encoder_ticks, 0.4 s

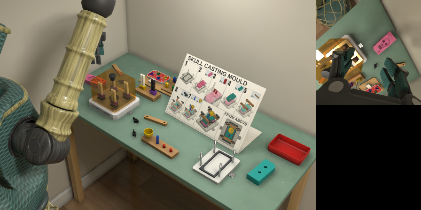R joints 143 5 35 96 -28 -58 108, 724 29 203, -1 0 -100, 90 43 -1, 78. Torso joints 536. Base. Camera -669 -1052 1230, 70 38 -60, 47 -88 0
3678,2108,2449,3144,1725,1386,3275,78,536,0,0,2048

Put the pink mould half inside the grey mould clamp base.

3611,2003,2396,3086,1792,1466,3484,78,536,0,0,2048
